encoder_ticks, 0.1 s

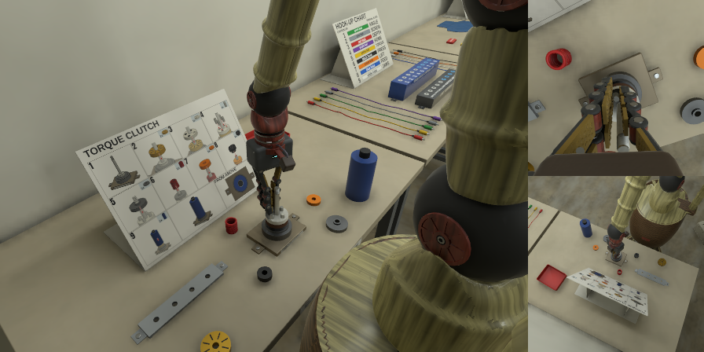R joints 19 7 41 108 0 23 2, 438 -138 88, 0 0 -100, -36 -93 0, 8. Torso joints 257. Base. Camera 31 339 638, 53 -60 -60, -76 -65 -2
2262,2131,2513,3279,2048,2314,2071,8,257,0,0,2048

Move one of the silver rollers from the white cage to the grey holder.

2262,2126,2510,3281,2048,2319,2071,0,257,0,0,2048
